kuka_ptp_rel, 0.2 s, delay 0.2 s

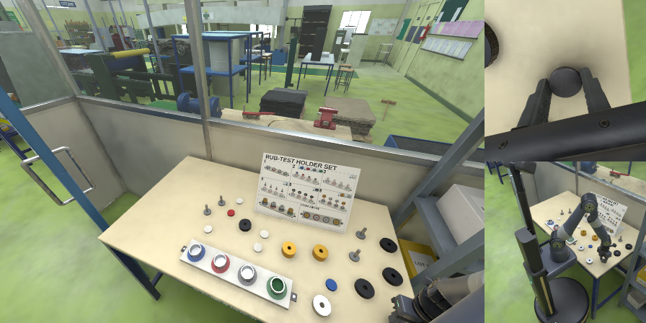R joints 39 41 111 0 28 -38, 328 -218 26, 0 0 -100, -1 -100 0, 37. Torso joints 534. Base. Camera 21 184 753, 74 29 -61, 37 -93 0

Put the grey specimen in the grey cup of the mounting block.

PTP_REL {A1 -7.75, A2 -3.57, A3 5.11, A4 0.09, A5 -1.55, A6 7.68}
GRIP(35.4)
